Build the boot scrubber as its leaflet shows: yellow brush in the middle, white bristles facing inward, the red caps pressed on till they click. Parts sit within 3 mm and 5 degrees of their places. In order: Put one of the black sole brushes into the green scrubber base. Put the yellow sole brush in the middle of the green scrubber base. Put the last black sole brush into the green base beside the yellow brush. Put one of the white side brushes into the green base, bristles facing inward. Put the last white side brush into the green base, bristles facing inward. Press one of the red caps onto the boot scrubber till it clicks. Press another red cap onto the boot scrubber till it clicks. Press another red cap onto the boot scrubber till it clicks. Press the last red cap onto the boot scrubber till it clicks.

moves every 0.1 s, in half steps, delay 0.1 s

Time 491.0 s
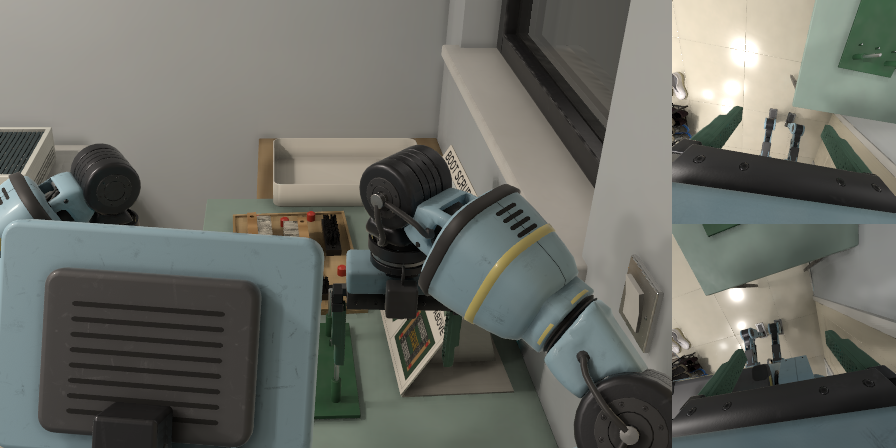C530 R519653443500600500600500502110e569631394 L432676488500600500600500501110e376656447

hold
R500498500
R500494500 L500502500
R499488499e501490501 Le496494501
R500482497e504482501 Le494490500
R501478499e503478500 Le492486500
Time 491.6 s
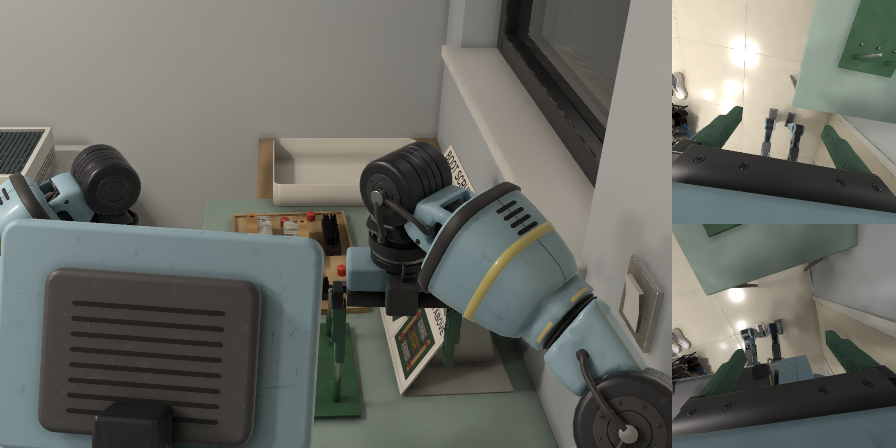C530 R519651443500600500600500502110e569629394 L432676488500600500600500501110e376655447

R500474500e500476500 Le492488500
R500468500e499470499 Le492486500
R500464500e497466497 Le492482500
R500462500e497464497 L500502500e490480499
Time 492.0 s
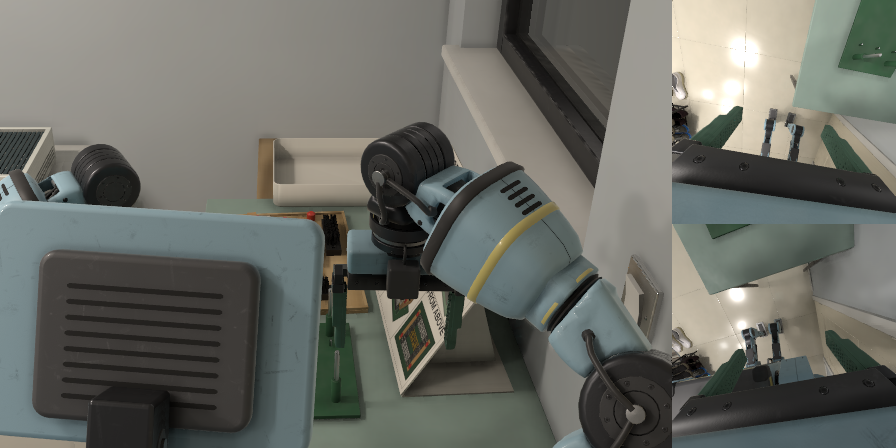C530 R519646442500600500600500502110e569624394 L432676488500600500600500501110e374653447

R500460500e497462497 Le490482499
R500458500e497460497 Le492482500
R500458500e497460497 Le492480500
R500456500e497460497 Le492478500
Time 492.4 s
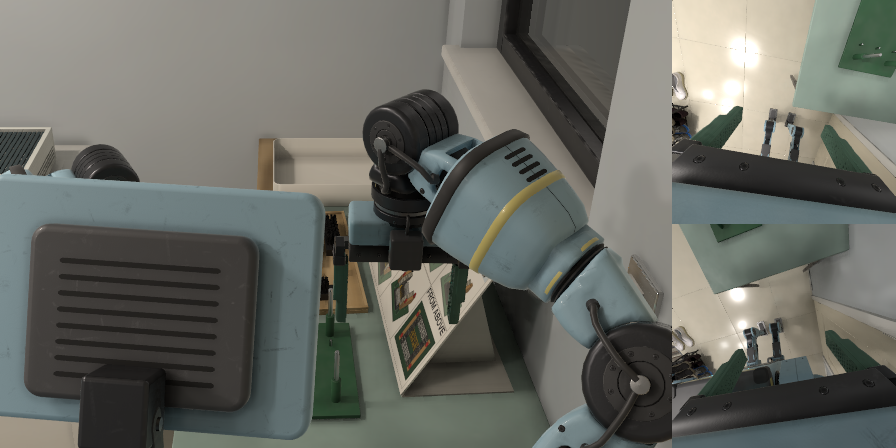C530 R519636442500600500600500502110e568614393 L432676488500600500600500501110e372647447

R500458500e497460497 Le493478499
R499460501e497460497 Le493478499
R499462501e497460497 Le493478499
R500464500e500460497 L499500501e493478499
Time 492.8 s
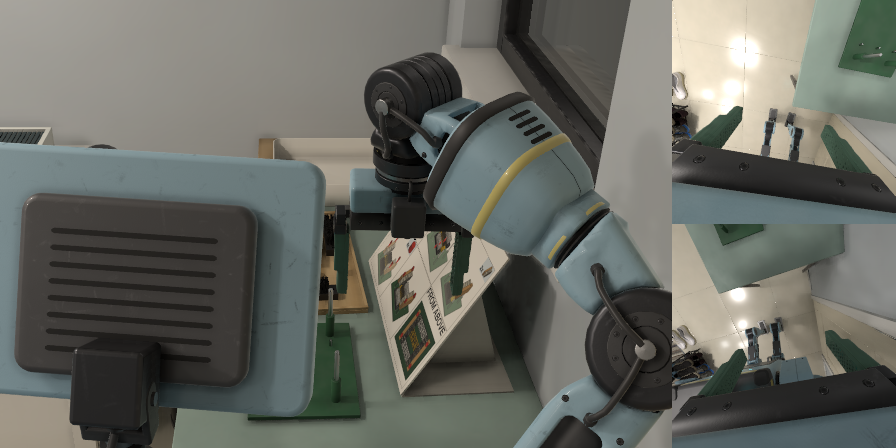C530 R519627442500600500600500502110e567605392 L432676487500600500600500501110e370642447

R501468501e501464496 Le494478497
R501474501e500470497 L500498500e497482497
R500480500e499478499 Le499486499
R499484501e500484500 Le499488499
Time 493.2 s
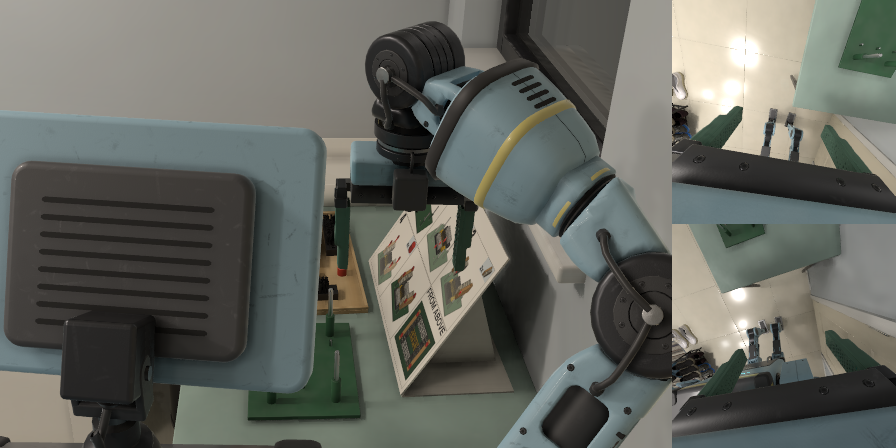C530 R519620442500600500600500502110e567598392 L432676488500600500600500501110e369638446

R500488503e500488500 L500498500
hold
hold
hold
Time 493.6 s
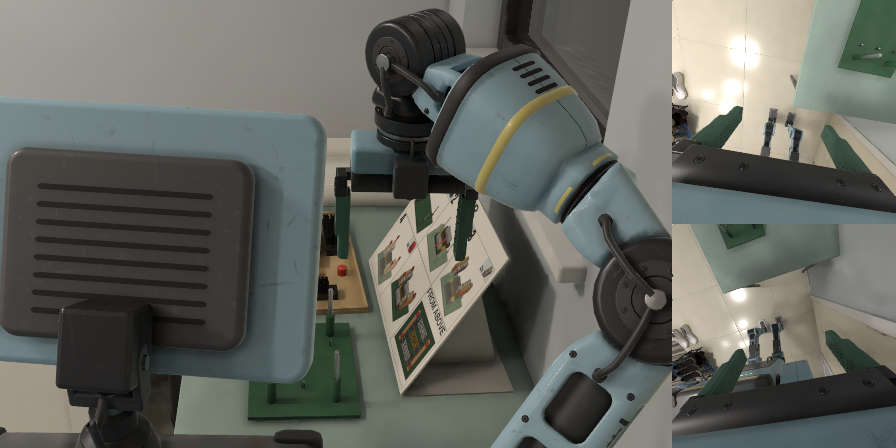C530 R519619443500600500600500502110e567597392 L432676488500600500600500501110e369637446

hold
hold
B500501499
B501503497
B502505495
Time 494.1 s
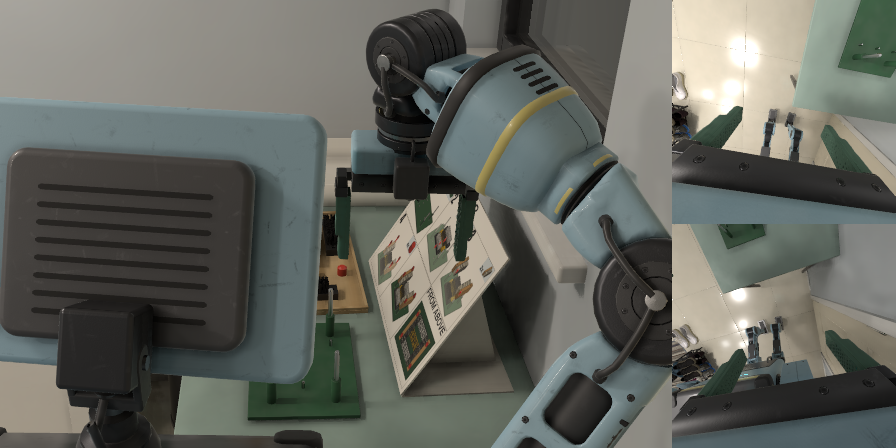C530 R519619443500600500600500501110e566597392 L432676488500600500600500501110e369637447

B502506493
B502508491
B503510489
B503512487
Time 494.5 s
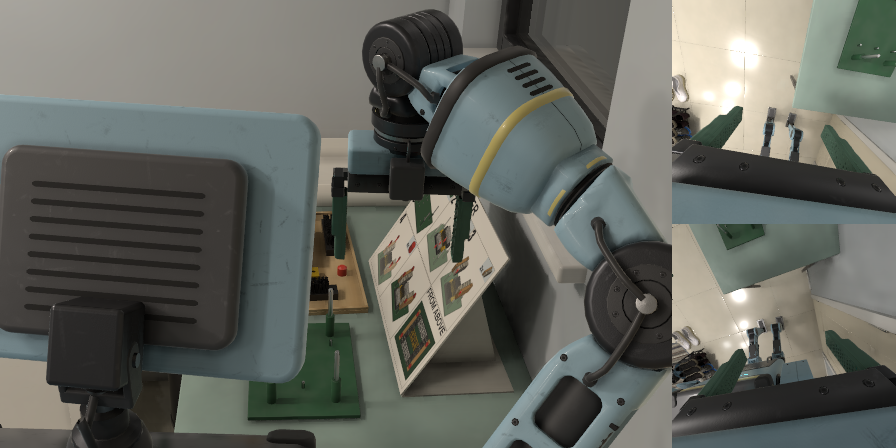C530 R518619442500600500600500499110e564597390 L432676489500600500600500498110e368637450

B504513485
B505515483
B505517481
B505518479
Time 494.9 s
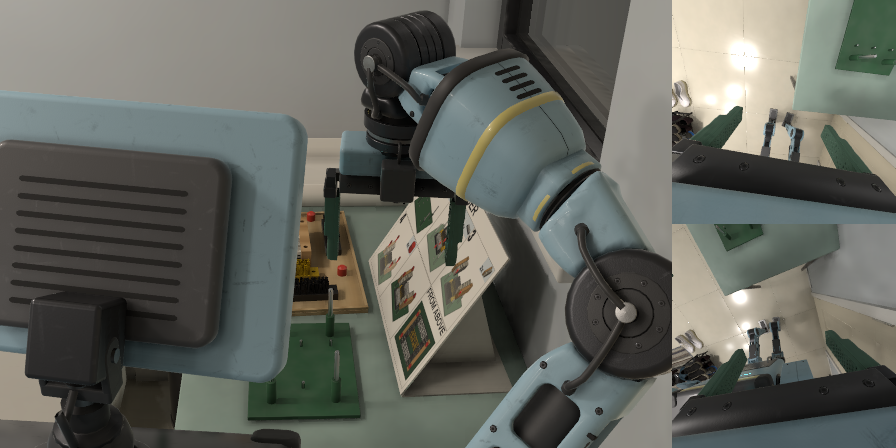C530 R517619441500600500600500495110e560597388 L433676492500600500600500494110e367637454

B506519478
B507521477
B507523475
B507524473
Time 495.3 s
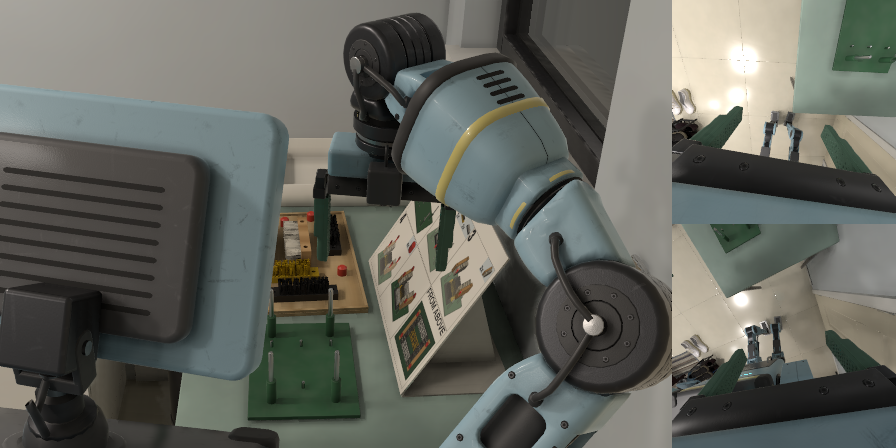C530 R514619439500600500599500488110e554597383 L433676496500600500599500487110e365637463

B508526471
B509527470
B509528468
B509529467
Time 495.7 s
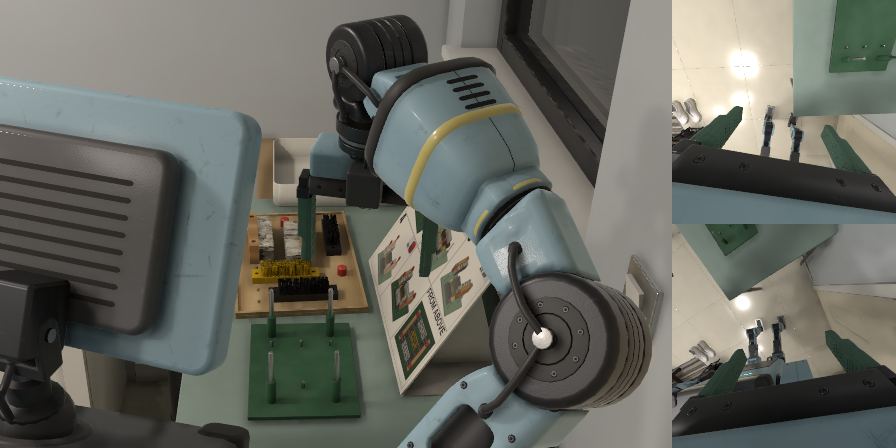C530 R509619438500600500598500478110e543597377 L435676502500600500597500477110e364637477

B510531465
B510532464
B511533463
B511534462
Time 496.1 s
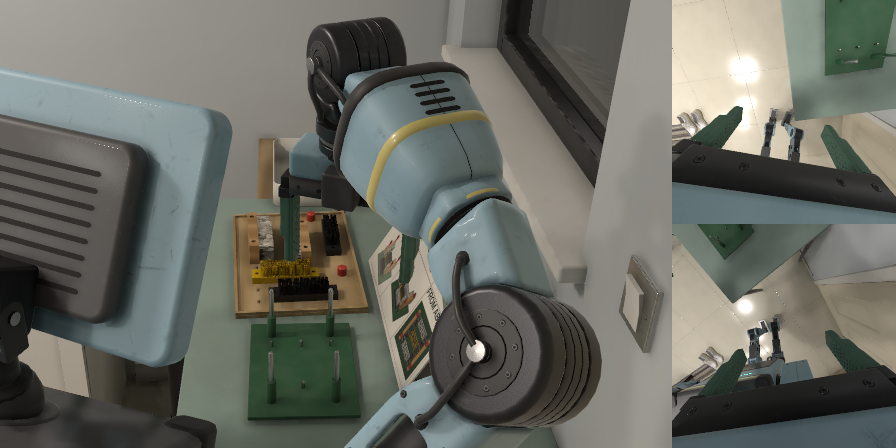C530 R504619436500600500595500468110e531597372 L437676508500600500594500467110e364637490

B511535461
B512536460
B512537458
B512538457
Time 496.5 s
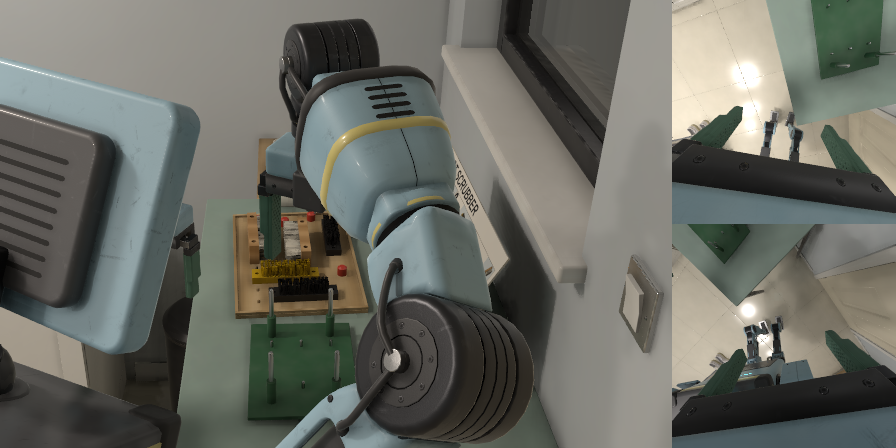C530 R499619435500600500591500458110e521597370 L440676514500600500591500457110e365637502

B512538457
B513538457
B513539456
B513540455
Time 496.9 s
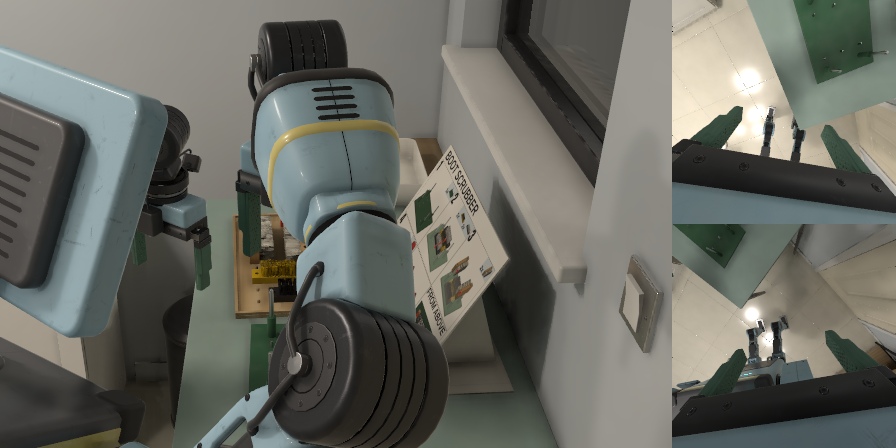C530 R492619435500600500584500445110e502597367 L445676521500600500583500445110e369637522

B513540455
B514540455
B514540455
B513541454
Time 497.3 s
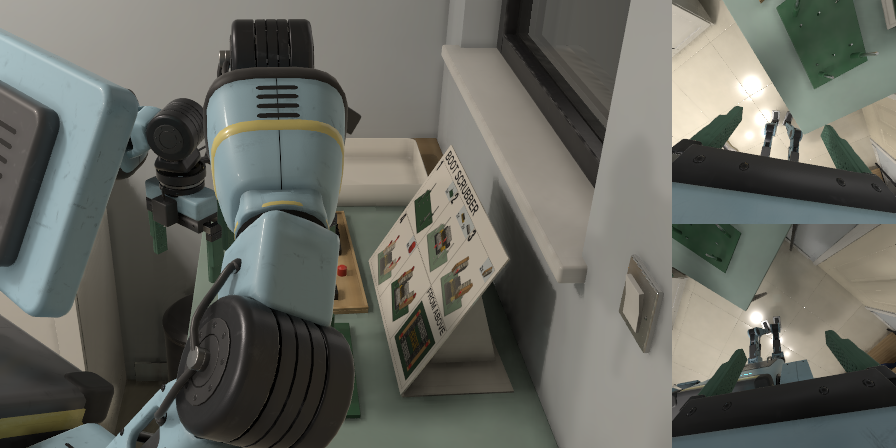C530 R485619436500600500575500434110e486597367 L450676528500600500575500434110e376637539

B513541454
B514541453
B514541453
B513541454
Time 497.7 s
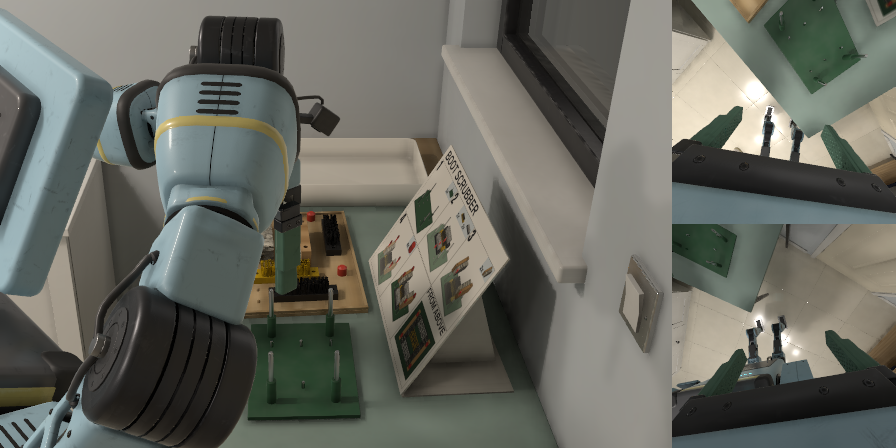C530 R478619437500600500565500424110e470597369 L457676533500600500565500424110e385637555

B513541455
B513540455
B513540455
B513540455
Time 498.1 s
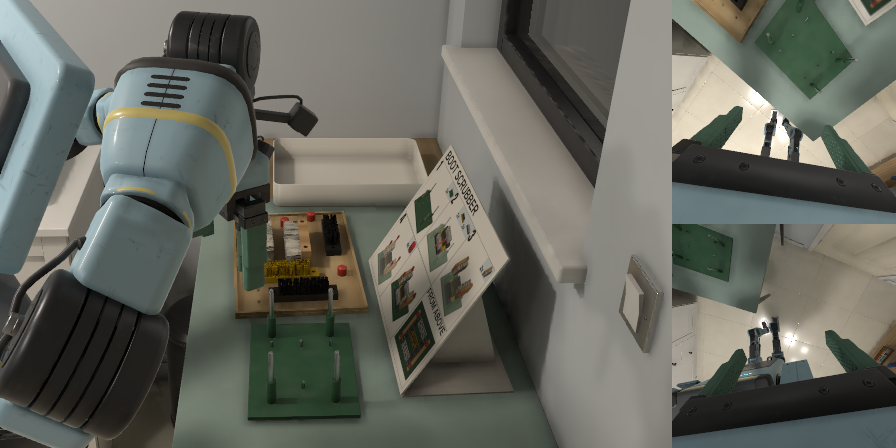C530 R472618439500600500556500417110e458597372 L462676537500600500556500417110e392637566

B513539455
B513538456
B513538457
B512537459
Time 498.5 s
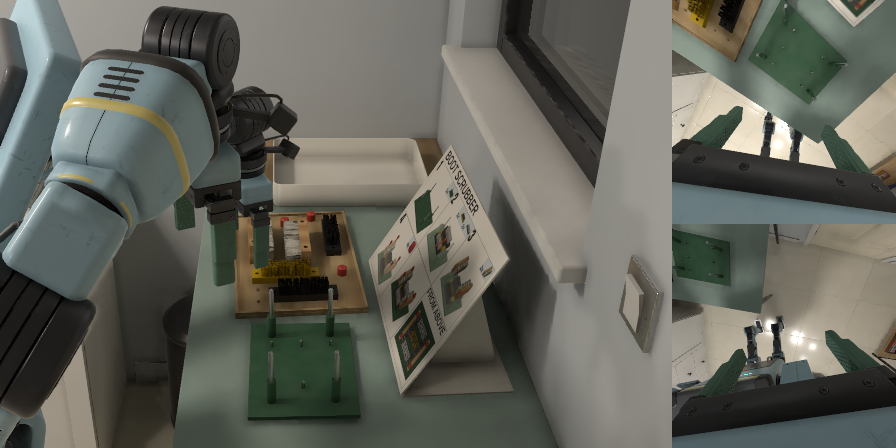C530 R466619443500600500543500410110e440597379 L471676541500600500542500409110e407637581

B512536460
B512536460
B511535460
B510534462
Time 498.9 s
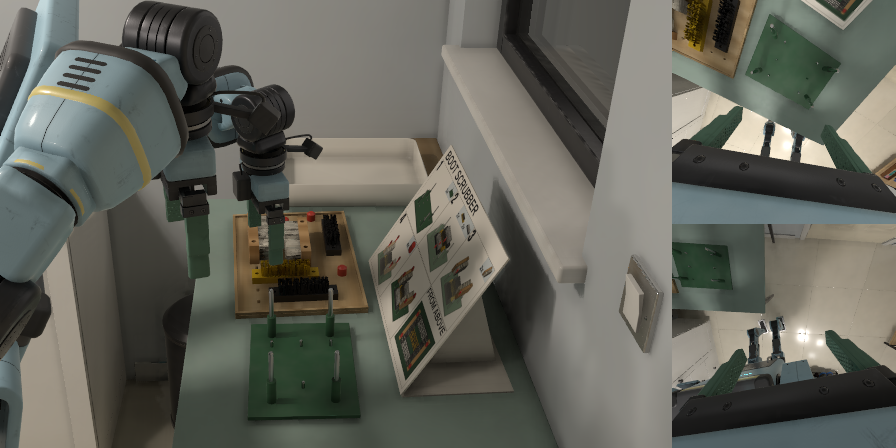C530 R462619447500600500532500405110e427597386 L478676543500600500531500405110e420637591

B510533463
B510532464
B510530466
B510529468
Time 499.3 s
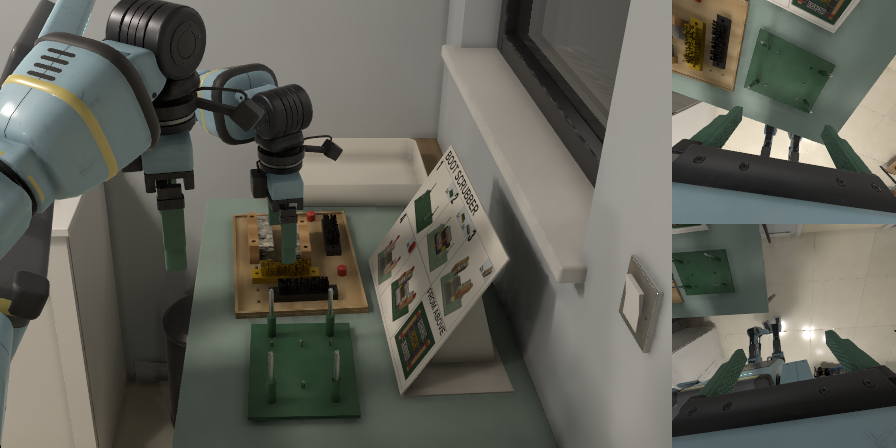C530 R457619450500600500521500402110e417597394 L484676545500600500521500402110e431637598

B509528469
B508527470
B508525471
B508524472
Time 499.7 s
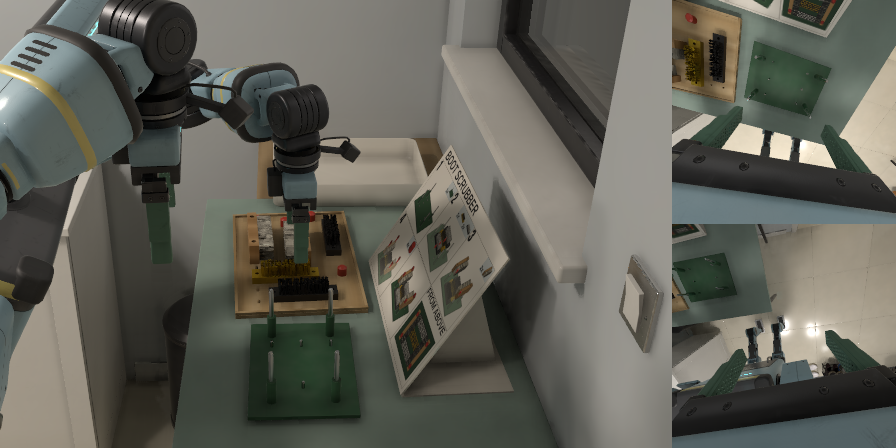C530 R454618454500600500512500401110e409597401 L490676545500600500512500401110e442637603

B507523474
B506521477
B506520479
B506518480
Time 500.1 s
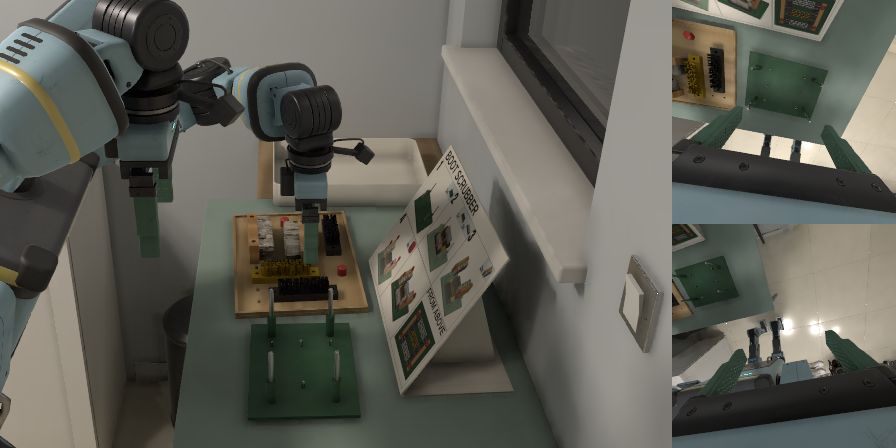C530 R452619456500600500505500400110e403597408 L494676545500600500505500400110e451637607

B505516481
B504515483
B504513485
B504512487
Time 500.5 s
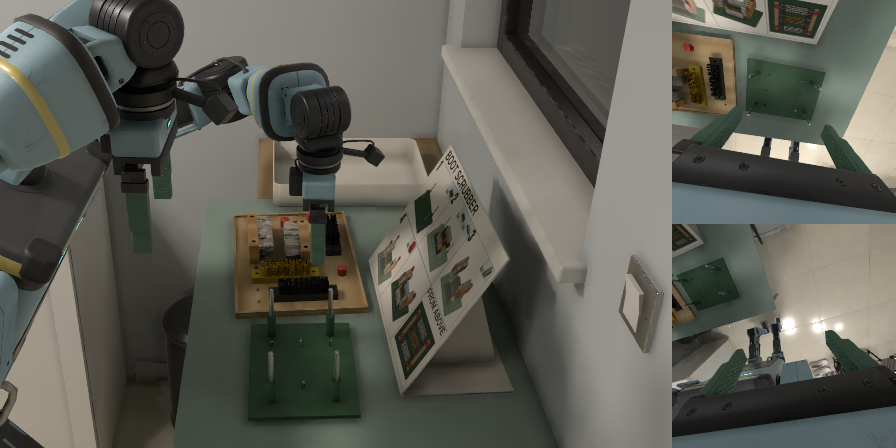C530 R451619458500600500500500400110e400597412 L497676545500600500499500400110e457637609

B503510489
B502508491
B502506493
B501504495
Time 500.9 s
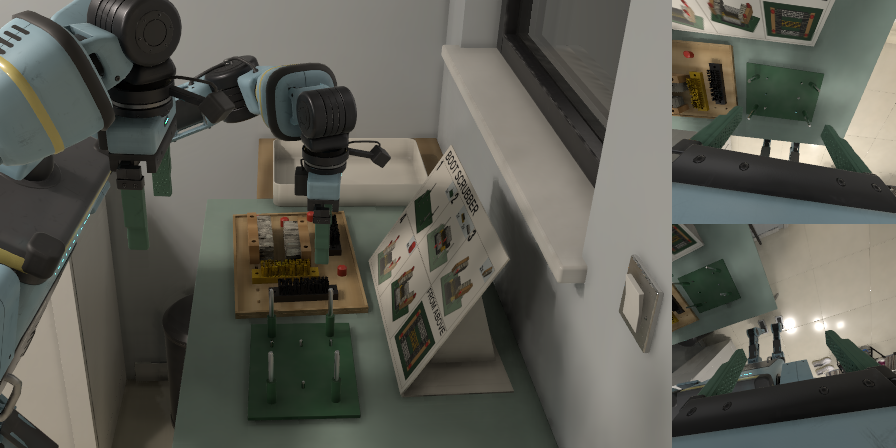C530 R450619460500600500497500400110e398597415 L499676545500600500497500400110e461637609

B501503497
hold
hold
hold
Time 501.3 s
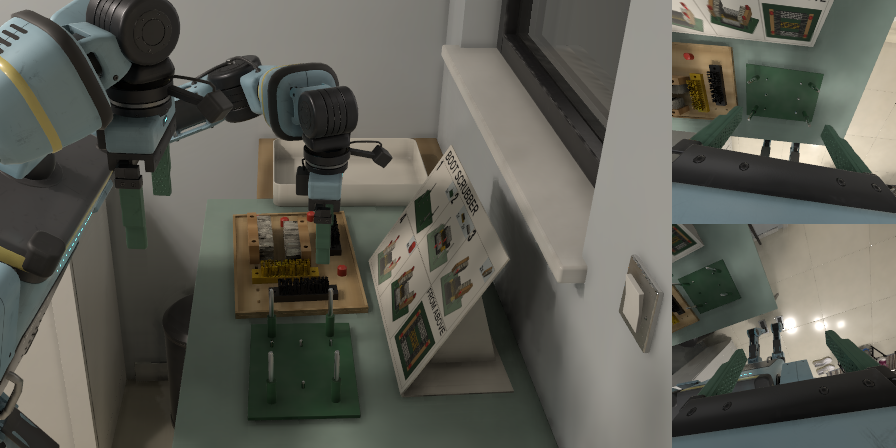C530 R450619460500600500497500400110e397597415 L500676545500600500496500400110e462637610

L499502501500500500460
L497510514500498500460
L493520533500498500460
L488532552500496500460
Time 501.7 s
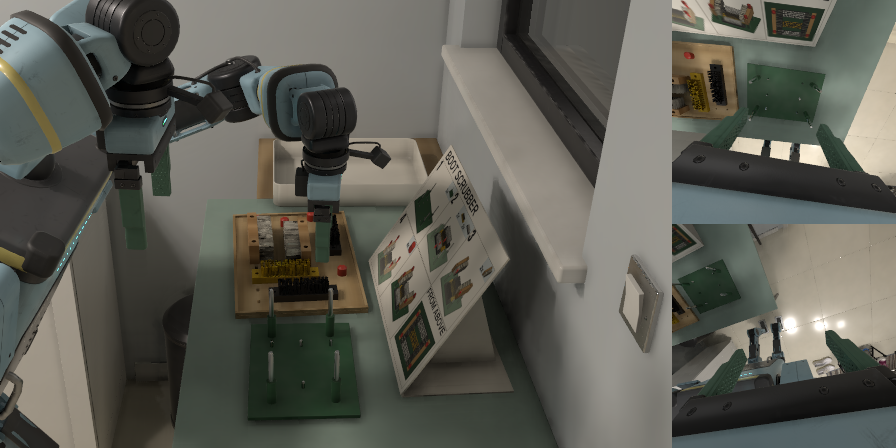C530 R450619460500600500497500400110e397597415 L499678548500600500497500400082e461639613

L483542568500494500468
L482550578500492500500
L481552582500492500500e466528579
L481556582500492500500e464526574
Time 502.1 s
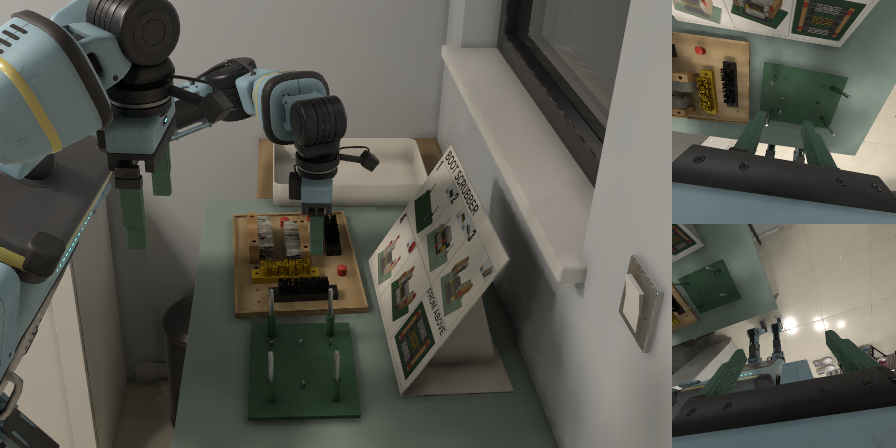C530 R450619460500600500497500400110e397597415 L495689564500600500502500400050e456645629

L482558578500494500500
L482564575501494501500
L482568572501494501500
L483570571500494500500
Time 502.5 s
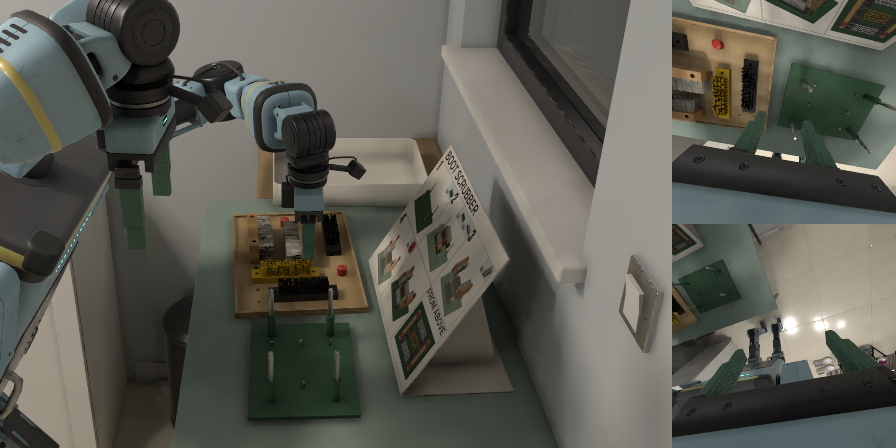C530 R450619460500600500497500400110e397597415 L491702580500600500507500400050e447652643

L483572568500494500500
L483572562500494500500
L486570554500494500500e463524534
L490556541
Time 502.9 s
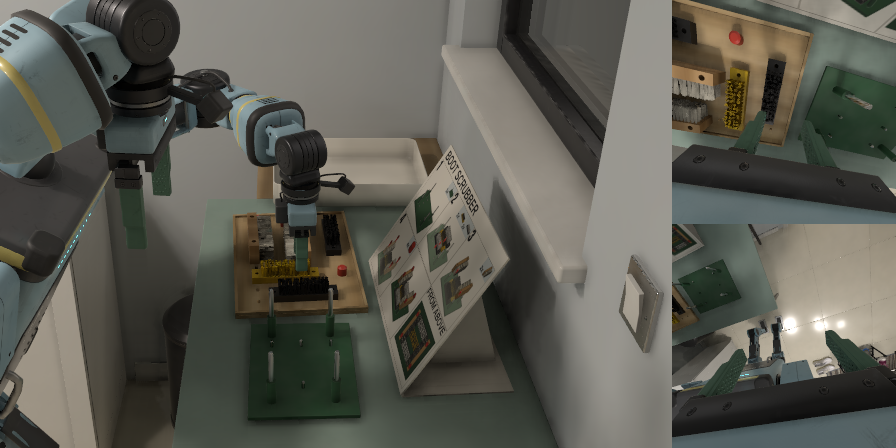C530 R450619460500600500497500400110e397597415 L488718594500600500511500401050e438659653

L494538528500498500500
L497520514
L499508504
hold
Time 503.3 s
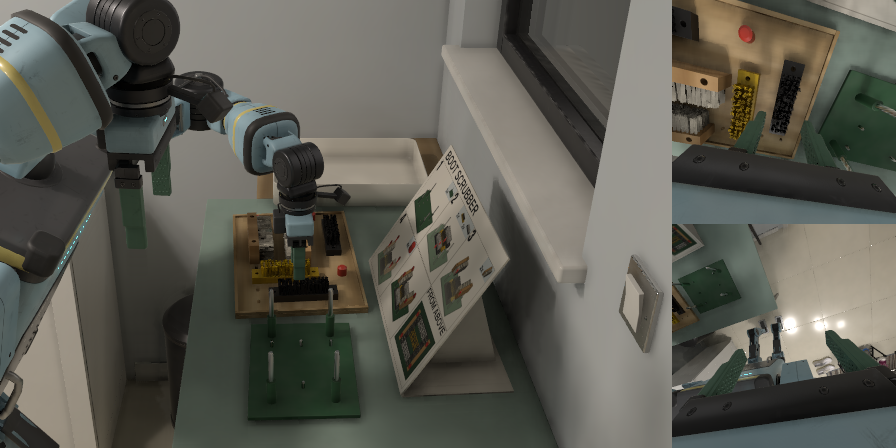C530 R450619460500600500497500400110e397597415 L487723598500600500512500401050e436661655

L500500500
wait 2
L507510501
L514524503
L514536503
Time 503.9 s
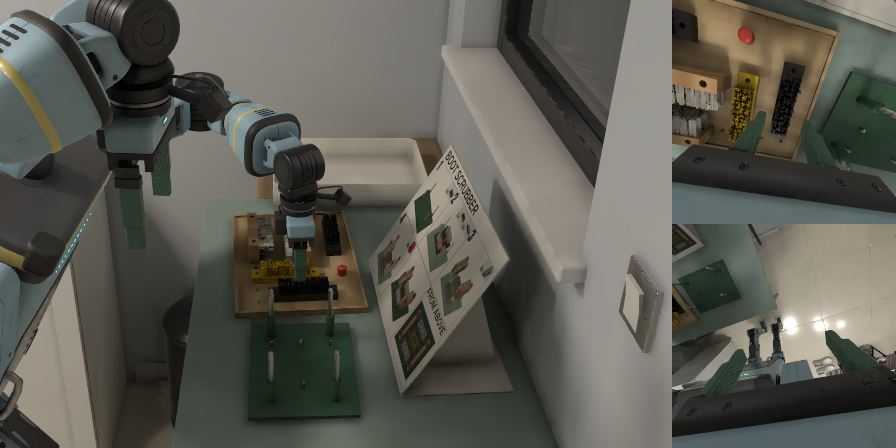C530 R450619460500600500497500400110e397597415 L488725598500600500512500401050e437662654

L510542501
L504540501
L501538501
L500530500
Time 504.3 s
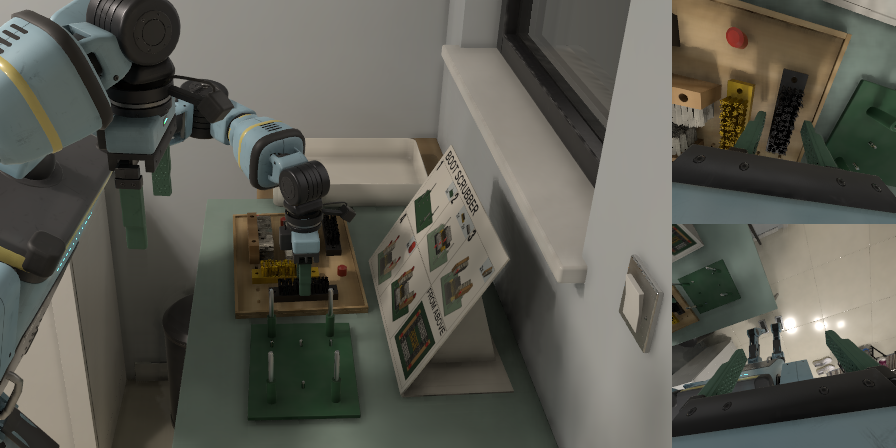C530 R450619460500600500497500400110e397597415 L490734598500600500512500401050e438666653

L500522500
L500512500
L500506500
hold
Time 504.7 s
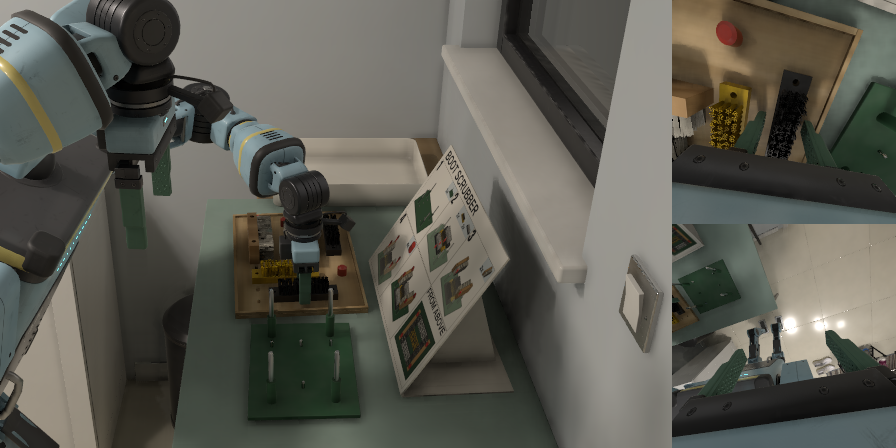C530 R450619460500600500497500400110e397597415 L490737598500600500512500401050e438667653

L500500500500500500470
hold
hold
L500500500
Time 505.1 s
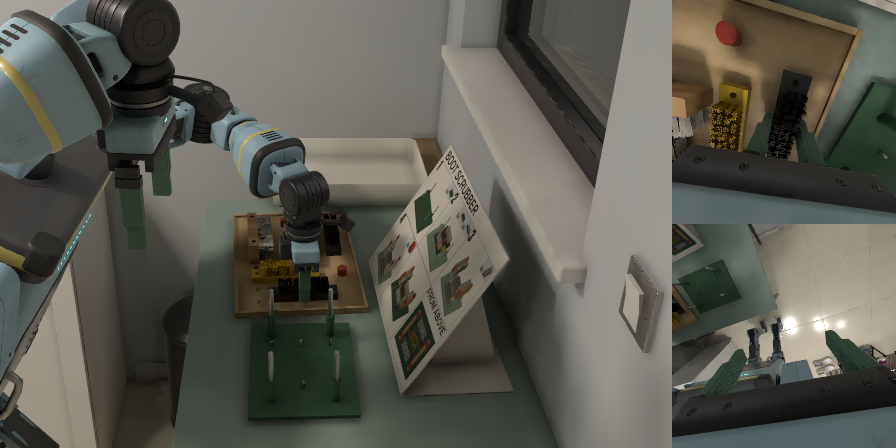C530 R450619460500600500497500400110e397597415 L490737598500600500512500401031e438667653

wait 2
L500480500
L500458500e497478503
L500432500500502500500e496468504
L499414496500504500500e497468503
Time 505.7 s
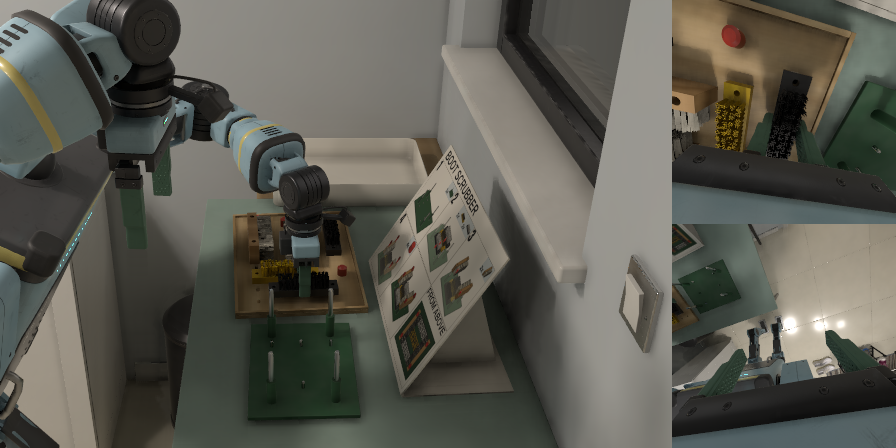C530 R450619460500600500497500400110e397597415 L490733598500600500512500401031e437665654

L496402487500510500500e501466499
Re499498499 L494402477500518500500e508462491
L493428468501528501500
L493454462501534501500
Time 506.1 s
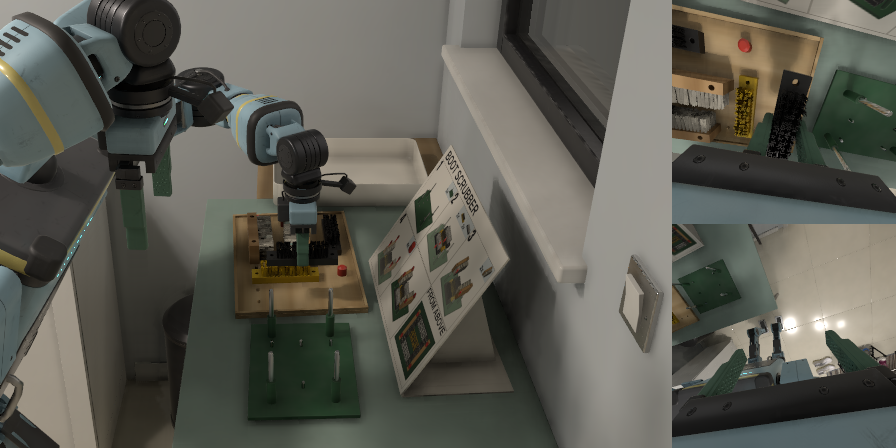C530 R450618460500600500497500400110e397597416 L489711595501600500502500400031e438656652

L490484459501536501500
L491490458500536500500
L491496458500536500500
L491496458500536500500
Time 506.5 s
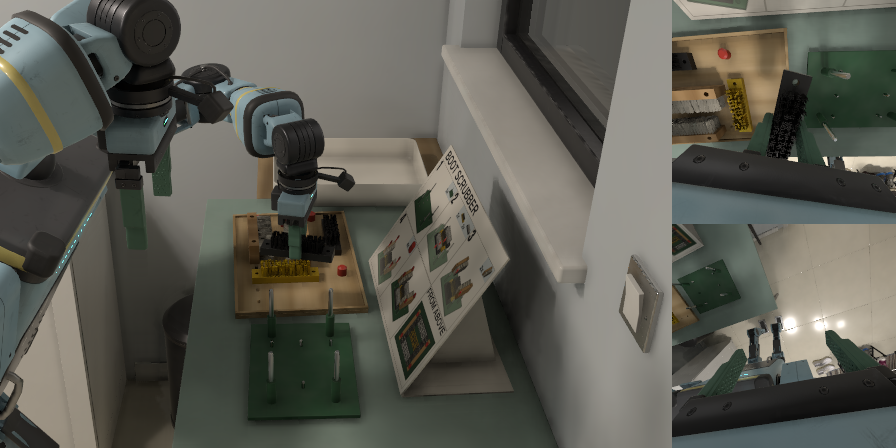C530 R450619460500600500497500400110e397597415 L487707586500600500475500403031e443655648

L491496458500536500500
L491496458499536501500
L491496458499536501500e520490477
L491498458500536500500
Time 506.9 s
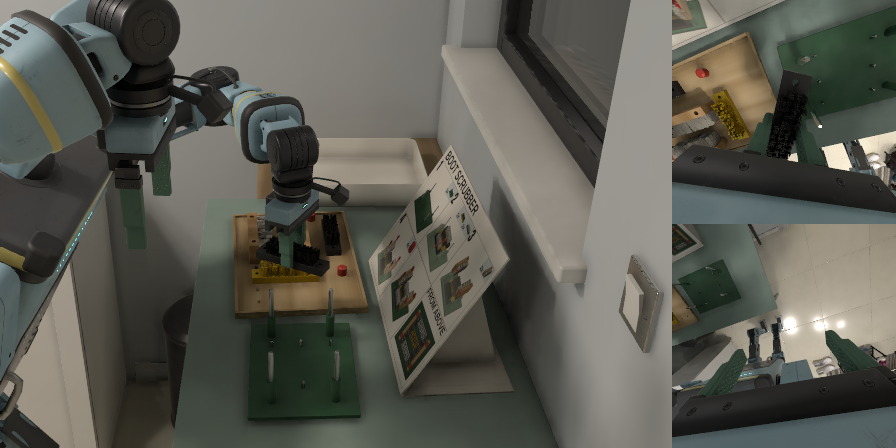C530 R450619460500600500497500400110e397597415 L485706577500600500450500413031e448654643

L491498458500536500500
L491498458500536500500
L491498458500536500500
L490500459500536500500
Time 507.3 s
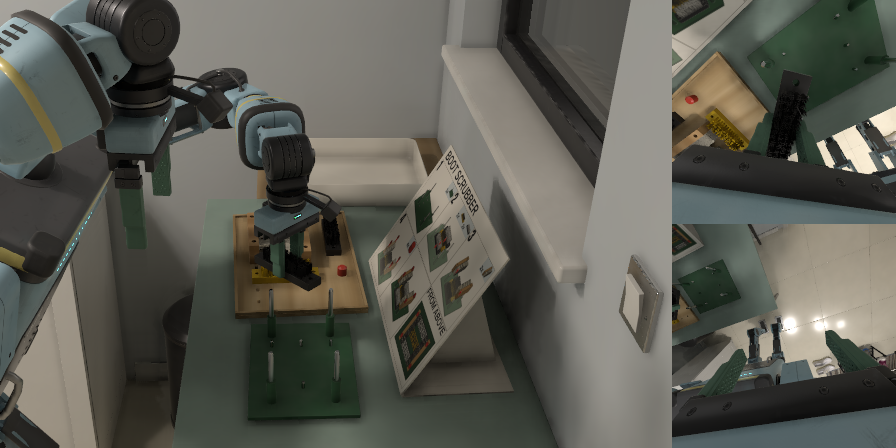C530 R450619460500600500497500400110e397597415 L483706568500600500429500430031e452653637

L490500459500536500500
L491500458499536499500
L491502458500536500500
L491502458500534500500e518492467
